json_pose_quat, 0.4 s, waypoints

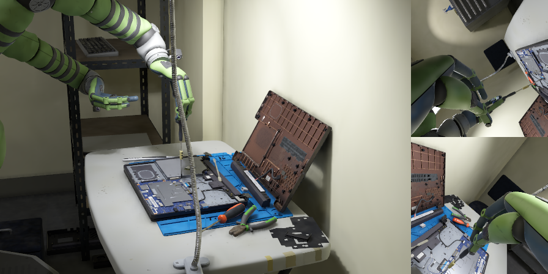R 650 -339 197, 4 -28 -96, 32 -91 28, 1, tips 16 33 147, 24 50 142, 5 49 141. L 545 -147 200, 78 -62 0, 62 78 0, 27, tips 15 -20 147, 23 -62 144, 6 -62 143. Camera 355 -1687 597, 25 92 -31, 97 -26 0
{"right": {"position": [0.650, -0.339, 0.197], "rotation": [0.145, 0.976, 0.161, -0.002], "gripper": 0.001, "thumb": [0.016, 0.033, 0.147], "index": [0.024, 0.050, 0.142], "middle": [0.005, 0.049, 0.141]}, "left": {"position": [0.545, -0.147, 0.200], "rotation": [0.667, 0.235, 0.668, -0.231], "gripper": 0.027, "thumb": [0.015, -0.020, 0.147], "index": [0.023, -0.062, 0.144], "middle": [0.006, -0.062, 0.143]}}

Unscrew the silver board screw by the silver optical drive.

{"right": {"position": [0.651, -0.336, 0.196], "rotation": [0.141, 0.974, -0.166, -0.056], "gripper": 0.000, "thumb": [0.017, 0.048, 0.145], "index": [0.021, 0.039, 0.137], "middle": [0.005, 0.041, 0.136]}}
